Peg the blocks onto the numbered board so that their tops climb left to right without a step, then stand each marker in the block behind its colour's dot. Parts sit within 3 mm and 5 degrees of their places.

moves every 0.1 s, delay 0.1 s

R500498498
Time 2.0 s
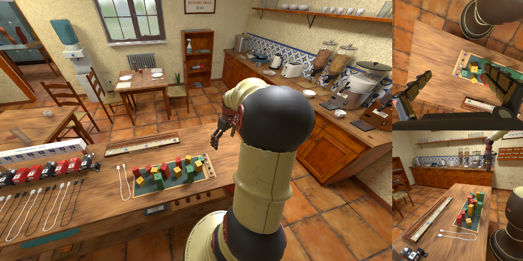C543 R542650388501600500421501439132e532535295

B502502500
B506509500
B513517500
B520526500
B525534500
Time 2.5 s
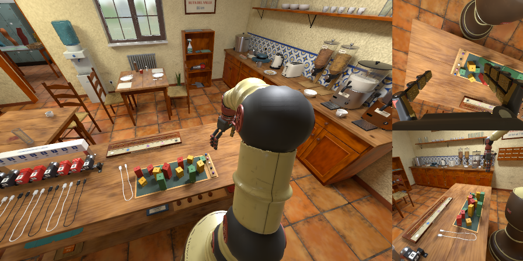C543 R540650388500600500421500439132e532535295

B530540500
B535546501
B538550501
R500499499 B540553500
B541554500
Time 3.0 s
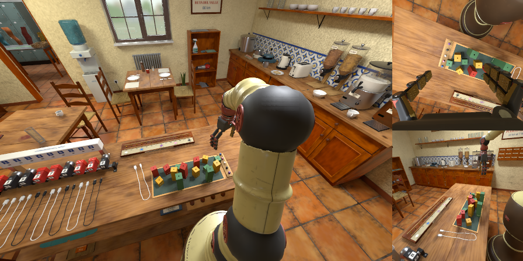C543 R541650388501600500421500439132e535535295

B541554500
B539552501
B537549501
B533544500
B529538500
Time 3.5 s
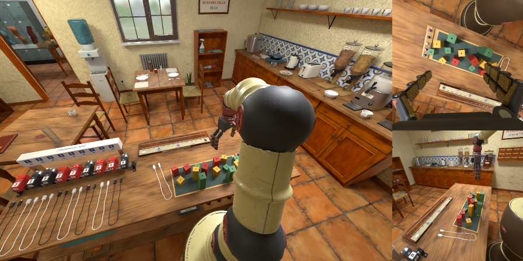C543 R542650388501600500421501439132e536535295

B524532500
B518524500
B511515500
hold
hold
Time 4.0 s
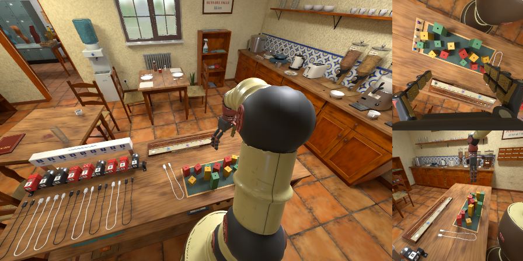C543 R543649388501600500421501439132e535534295

hold
hold
hold
hold
hold
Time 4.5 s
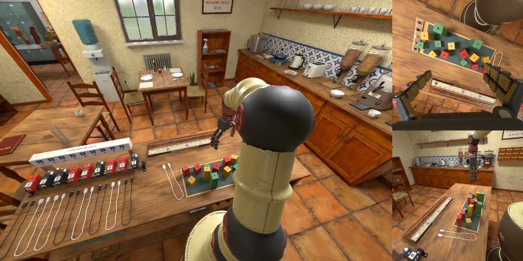C543 R541650389501600500421500439132e532535295

hold
hold
hold
R497509491500503500460
R493522481500507500460
